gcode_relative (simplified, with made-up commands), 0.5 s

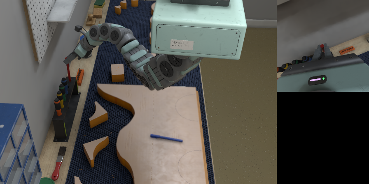R 569 571 243, 7 71 -71, 100 -9 0, 13. Base. Camera -832 34 1269, 76 10 -64, 14 -99 0

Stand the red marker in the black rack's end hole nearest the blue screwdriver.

G91 G1 X0.7 Y0.1 Z-32.2 A0.0 B0.0 C0.0 S0.0
